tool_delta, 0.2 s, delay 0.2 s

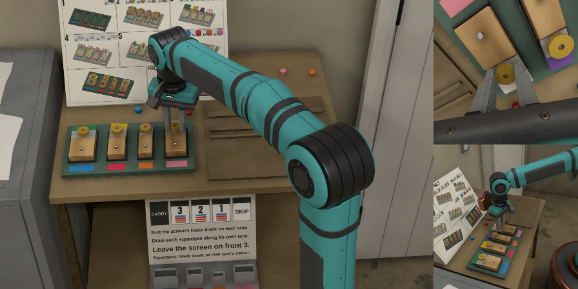R -107 1160 1293, 0 100 0, -97 0 25, 24. Camera 1211, 0 69 73, 100 1 0

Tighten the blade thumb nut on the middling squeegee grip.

R499500501500500544476
